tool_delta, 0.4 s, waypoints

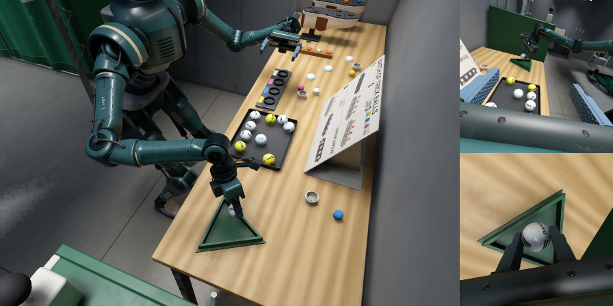R 16 714 424, 23 94 -24, 36 -31 -88, 41. L 176 545 977, -38 7 -92, -93 -3 37, 110. Base. Camera 794, 0 75 67, 100 0 0

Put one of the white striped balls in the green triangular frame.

R491493540500500500496 L500500500 B500500500
